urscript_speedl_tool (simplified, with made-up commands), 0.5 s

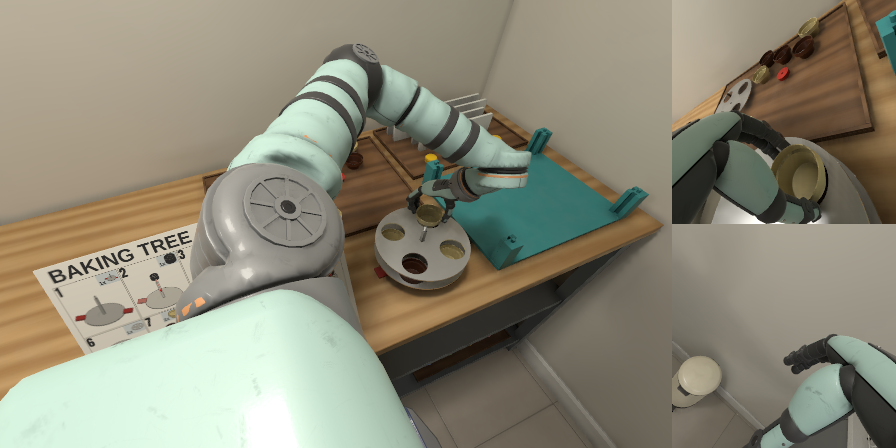R 573 226 -425, 0 100 0, 92 0 39, 81, tips 13 -10 103, 18 89 104, 3 90 105. L 194 516 478, 2 100 2, 84 0 -55, 52, tips 13 -6 105, 18 -71 106, 4 -71 105. Base. Head 67 48. Camera 609, -2 75 66, 100 3 0

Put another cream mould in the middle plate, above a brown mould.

right: speedl(in_tool([0.001, 0.000, 0.000, 0.00, 0.00, 0.00]), a=5)
right: rq_move(0)
right: set_thumb([0.000, 0.000, 0.000])
right: set_index([0.000, 0.000, 0.000])
right: set_middle([0.000, 0.000, 0.000])
left: speedl(in_tool([0.000, 0.001, 0.008, 0.00, 0.00, 0.00]), a=5)
left: rq_move(68)
left: set_thumb([0.000, 0.018, 0.000])
left: set_index([0.000, -0.018, 0.000])
left: set_middle([0.000, -0.013, 0.001])
set_base([0.000, 0.000, 0.000])
set_head([0.00, 0.00])
